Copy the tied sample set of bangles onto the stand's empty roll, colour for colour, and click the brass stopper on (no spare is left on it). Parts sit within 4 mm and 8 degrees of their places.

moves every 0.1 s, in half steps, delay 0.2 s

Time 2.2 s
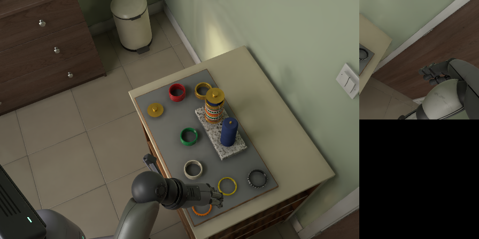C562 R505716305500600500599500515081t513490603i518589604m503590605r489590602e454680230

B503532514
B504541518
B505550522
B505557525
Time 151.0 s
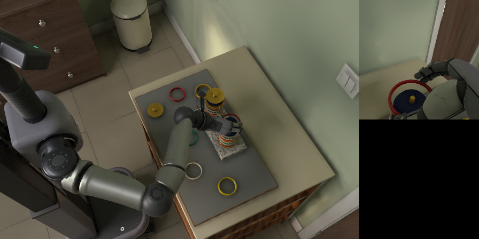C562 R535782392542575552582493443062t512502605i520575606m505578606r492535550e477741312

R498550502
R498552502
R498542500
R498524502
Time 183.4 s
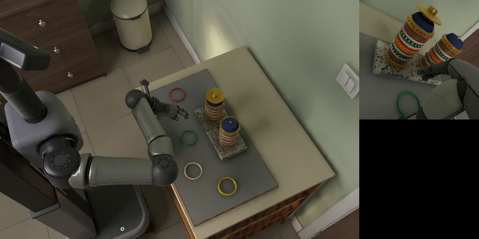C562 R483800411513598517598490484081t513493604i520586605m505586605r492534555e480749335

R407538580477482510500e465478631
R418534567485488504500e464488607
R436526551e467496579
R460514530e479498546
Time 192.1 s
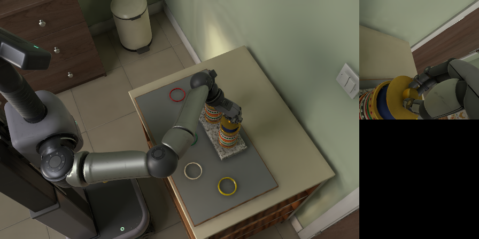C562 R535778393506600496591493458013t512526604i519552605m504552605r491536547e481729335

R498508500
R498510502
R498510502
R498510502
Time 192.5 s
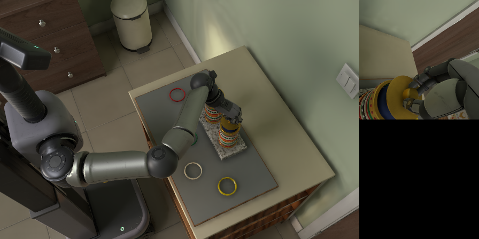C562 R536779393506600496591493458013t512526604i519552605m504552605r491536547e481729335

R498514502
R498518502
R498522502
R498526502
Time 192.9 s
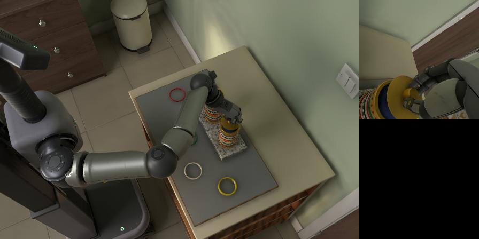C562 R536779393507600496591492458013t512527604i519552605m504552605r491536547e481730335

R498528502
R498532502
R500534500
R500538500
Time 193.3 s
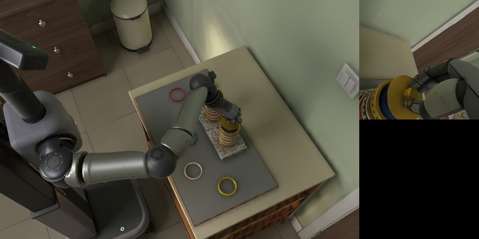C562 R535779393507600497591492458013t512527604i519552605m504553605r491536547e481730335

R500542500
R500546500
R502550500e502524502
R502554500e502526502
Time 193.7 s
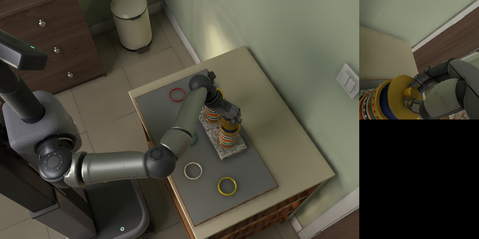C562 R535779393508600497590492458013t512528604i520553605m504553605r491536547e481730335

R508504503500500502500e500498500
hold
hold
hold
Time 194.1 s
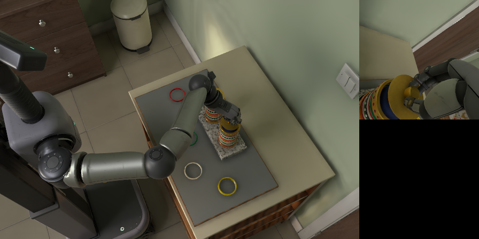C562 R535779393507600498591493458013t512528604i520553605m504553605r491536547e481731335

Rt504526488i499488495m500488494
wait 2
R504502504
R504498502
R504496502
R504494502
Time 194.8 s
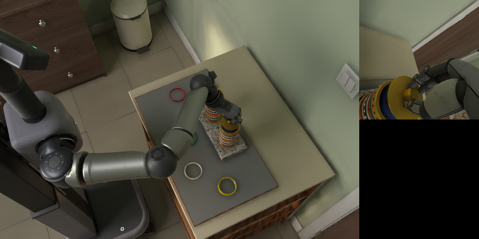C562 R536779393507600498591493458012t512527604i521551605m504552605r491536547e481730335

hold
R502494502
Rt505527488i497490496
hold
hold
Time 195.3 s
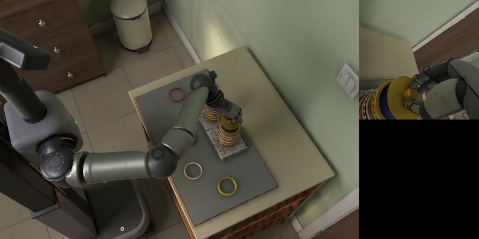C562 R536779393506600497591493458012t511527604i520551605m504552605r491536547e481729335

R502496502t503517494i499493498m501492497
Rt501503500i500499500m500499500
R502498502t500499500i501501500m500501500
R502500502t500498500i500503500m500502500
Rt500498499i500504499m500504499
R500494502t501495499i500507500m500507499r500499501
R498474502t502485500i500515501m500514500r500499504
R496450502t502477500i500522501m501521500
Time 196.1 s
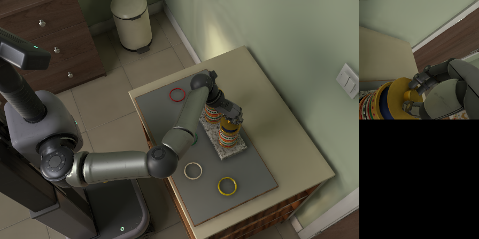C562 R536779393507600498591493458019t511523604i521554605m504555605r491536547e481729335

R494434499t501474500i500527500m501525500r501499505
R486430498t500478499i499522499m501522500r501499504
R466438494m501514500r500499504
R439450489t500494499i499505499
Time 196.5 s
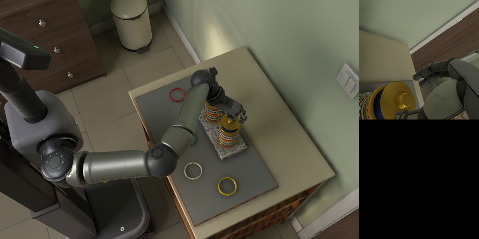C562 R536773393507600498591493458060t513503604i521575606m504575605r491535551e480727335

R407462484
R388470479r500500501
R392478480e489470458
R411486484e487466470
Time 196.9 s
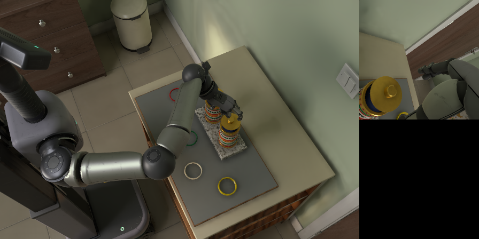C562 R528764392507600498591493458081t512489603i520589604m505589605r491534555e479722330

R445492490
hold
hold
hold
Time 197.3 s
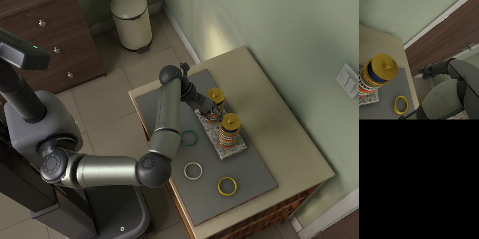C562 R513761389508600498591492458081t512489603i520589604m505589605r491534556e477717324

hold
hold
hold
hold
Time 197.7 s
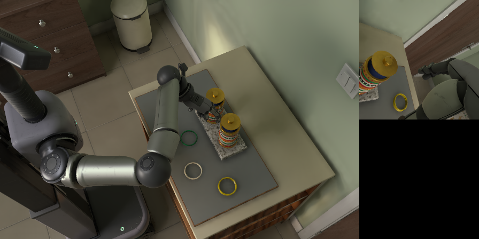C562 R512761388507600498591493458081t512489603i520589604m505589605r491534556e477716324

hold
hold
hold
hold
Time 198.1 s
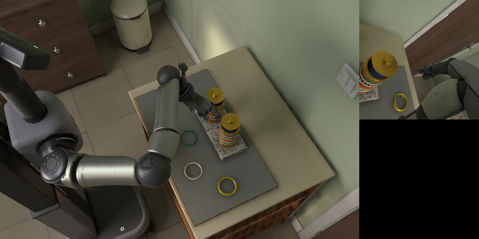C562 R512761388507600498591493458081t512489603i520589604m505589605r491534556e477716324

hold
hold
hold
hold
